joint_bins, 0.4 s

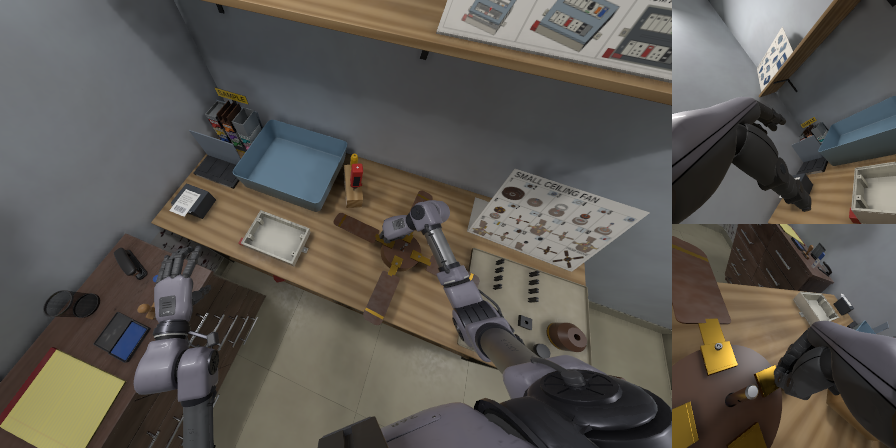R joints 7 20 87 54 -86 -82, 436 -309 93, 5 -3 -100, 17 98 -3, 0, tips 15 43 122, 21 50 124, 5 50 124, -12 43 56, -28 40 51. L joints -25 17 131 12 -23 4, 448 280 328, 70 -12 -71, -70 12 -71, 96, tips 15 12 123, 26 -105 124, 5 -106 125, -16 -106 122, -40 -102 103. Torso joints 625. Base. Head -18 66. Camera 217 -18 915, 39 -13 -91, -31 -95 0

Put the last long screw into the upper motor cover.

129 127 125 127 129 126 0 128 128 128 128 128 128 128 128 128 128 128 128 128 128 128 128 128 128 128 128 128 255 128 128 128 128 128 128 128 128 128 128 128 128 128 128 128 128 128 128 128 128 128
